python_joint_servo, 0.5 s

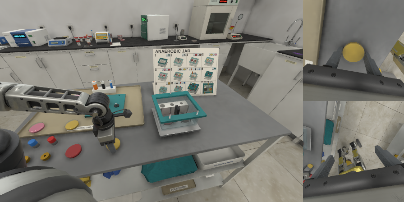R joints 140 57 -101 108 -53 111 -107, 330 -249 360, 0 0 -100, -29 -96 0, 110. L joints 69 89 -93 137 -108 74 6, 265 318 17, 0 -1 -100, -70 -71 0, 57. Torso joints 417. Base. Camera 114 43 452, 68 39 -62, 50 -86 0
right.servo_j([2.442, 0.990, -1.754, 1.892, -0.931, 1.930, -1.867])
right.gripper.move(0.110)
left.servo_j([1.200, 1.549, -1.617, 2.383, -1.885, 1.288, 0.098])
left.gripper.move(0.057)
torso.move(0.417)
base.move(0.000, 0.000, 0.000)

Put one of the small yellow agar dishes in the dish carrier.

right.servo_j([2.441, 0.989, -1.755, 1.891, -0.932, 1.930, -1.869])
left.servo_j([1.279, 1.484, -1.522, 2.354, -1.758, 1.412, 0.097])
left.gripper.move(0.054)
